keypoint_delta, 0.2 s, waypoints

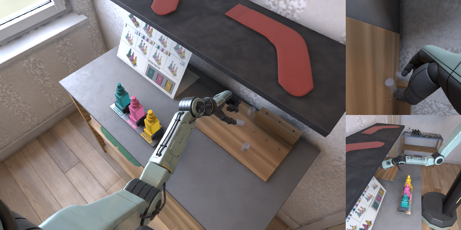R 244 824 541, 72 66 -20, 28 -1 96, 23, tips 19 27 149, 20 86 150, 8 52 90, -13 48 80. Base. Camera 888, -1 83 55, 100 1 0

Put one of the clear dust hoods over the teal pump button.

R507510500499499493503499501t500500500i500500500m500500500r500500500 B500500500
